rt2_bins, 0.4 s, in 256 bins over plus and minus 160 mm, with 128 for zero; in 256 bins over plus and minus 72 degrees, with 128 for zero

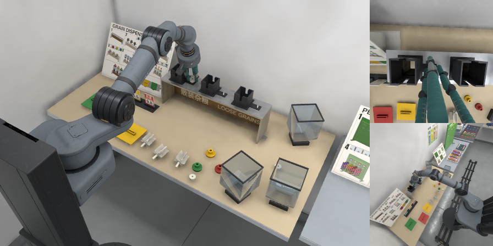R 807 14 192, 35 7 -93, 66 -73 20, 30. Base. Camera -354 -652 1164, 62 38 -69, 52 -85 -1

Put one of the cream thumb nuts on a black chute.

0 128 128 129 128 128 121 164 128 128 128
